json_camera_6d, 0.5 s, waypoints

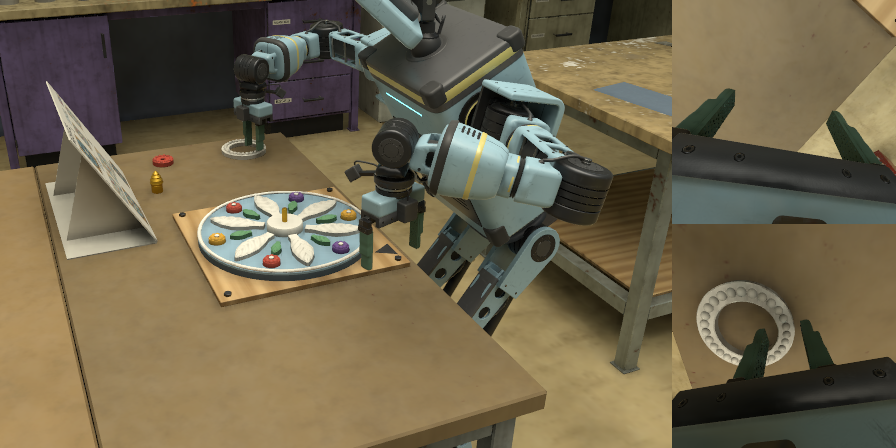R -225 -221 2167, -2 89 46, 70 34 -63, 39. L 100 49 1418, 0 89 46, 76 -30 58, 110. Base. Camera 835, 1 -89 -46
{"right": {"position": [-0.225, -0.221, 2.167], "rotation": [0.718, -0.307, 0.625, 0.696, 0.337, -0.634], "gripper": 0.039}, "left": {"position": [0.100, 0.049, 1.418], "rotation": [-0.654, -0.346, 0.672, 0.756, -0.298, 0.582], "gripper": 0.110}, "base": [0.000, 0.000, 0.000]}

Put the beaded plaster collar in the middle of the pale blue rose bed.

{"right": {"position": [-0.225, -0.204, 2.176], "rotation": [0.718, -0.305, 0.625, 0.696, 0.338, -0.634], "gripper": 0.039}, "left": {"position": [0.100, 0.049, 1.418], "rotation": [-0.655, -0.346, 0.672, 0.756, -0.299, 0.583], "gripper": 0.110}, "base": [0.000, 0.000, 0.000]}
